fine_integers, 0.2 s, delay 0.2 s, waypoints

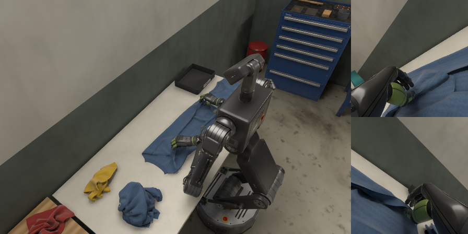R 421 -246 38, 62 -3 -78, 78 -4 62, 9, tips 15 36 124, 21 59 125, 4 60 125, -13 59 122, -28 60 109. L 336 188 50, 43 21 -88, -79 -37 -48, 8, tips 15 -36 124, 21 -60 125, 4 -60 125, -12 -59 121, -28 -61 109. Base. Camera -274 885 1294, 45 -52 -73, -80 -60 -6
42145,-24644,3783,18748,17788,6287,870,1491,3599,12375,2109,5933,12492,395,6004,12494,-1265,5937,12173,-2756,6035,10941,33600,18805,4964,-22694,14434,-3639,829,1517,-3645,12354,2114,-5978,12507,393,-5970,12488,-1224,-5909,12146,-2827,-6115,10945,0,0,0

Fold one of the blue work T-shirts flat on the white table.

41898,-24578,3862,19083,18063,6007,2253,1445,2748,12426,2109,6545,12565,395,6460,12534,-1265,6531,12195,-2754,6725,10940,33393,18634,4995,-22733,14739,-3569,2231,1517,-2757,12486,2114,-6571,12558,393,-6533,12571,-1224,-6609,12146,-2727,-6715,10945,48,6,7
